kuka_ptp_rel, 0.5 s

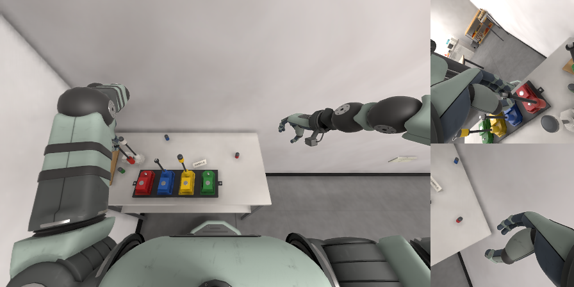R joints 169 48 6 127 24 -7 -53, 445 -263 1136, 1 0 -100, 91 42 1, 43, tips 13 11 104, 20 67 106, 6 67 105, -8 34 55. L joints 111 9 -15 56 67 -94 99, 449 413 1061, 0 -1 -100, 100 8 0, 13, tips 13 -27 104, 20 -52 105, 5 -52 105, -8 -36 47. Torso joints 835. Base. Head 0 56. Camera 122 7 1556, 56 0 -83, 0 -100 0

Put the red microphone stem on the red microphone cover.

R: PTP_REL {A1 0.25, A2 -0.30, A3 0.30, A4 0.54, A5 0.18, A6 0.26, A7 0.55}
R: GRIP(43.7)
L: PTP_REL {A1 0.15, A2 0.44, A3 0.21, A4 0.17, A5 0.17, A6 0.42, A7 -0.32}
L: GRIP(0.0)
SET_base({forward 0.1, left -0.3, turn_left -0.06})
